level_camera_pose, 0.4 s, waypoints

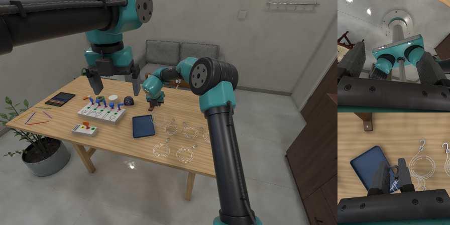R -68 556 779, 7 86 51, 99 0 -14, 18. L -137 218 372, 0 100 0, 100 0 -5, 94. Camera 732, 0 63 78, 100 0 0
R483639445507586551599500486018 L466555343500600500600500495094

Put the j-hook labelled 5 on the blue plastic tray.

R456656452501600505600500496011
